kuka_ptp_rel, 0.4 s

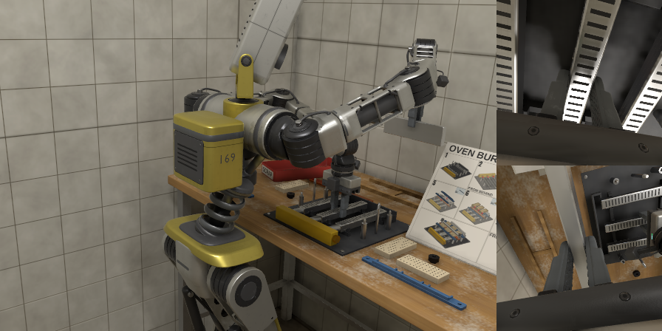R joints 116 21 -101 55 -69 103 -55, 548 -165 305, 0 0 -100, -100 0 0, 16. L joints 90 2 -106 92 -91 74 -89, 367 -64 29, 0 0 -100, 0 -100 0, 25. Torso joints 424. Base. Camera -728 -1010 602, 59 75 -29, 79 -61 3

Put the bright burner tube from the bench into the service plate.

R: GRIP(0.0)
L: PTP_REL {A1 -0.08, A2 0.06, A3 -0.07, A4 0.01, A5 -0.09, A6 -0.07, A7 0.06}
L: GRIP(42.4)
